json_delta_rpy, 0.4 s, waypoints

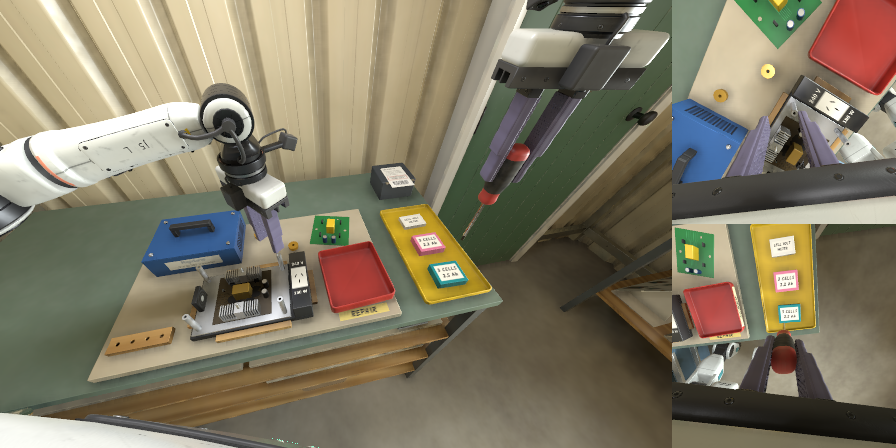R 485 -202 309, 0 0 -100, 8 -100 0, 29. L 444 197 131, 1 0 -100, -52 -86 -1, 42. Base. Head 8 45. Camera 150 11 497, 70 10 -71, 14 -99 0

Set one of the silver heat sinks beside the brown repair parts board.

{"right": {"position": {"x": 0.0, "y": -0.3, "z": 0.4}, "grip": 0.00}, "left": {"position": {"x": -95.8, "y": 23.7, "z": -1.8}, "rotation": {"roll": 0.1, "pitch": 0.9, "yaw": -29.5}, "grip": 0.28}}
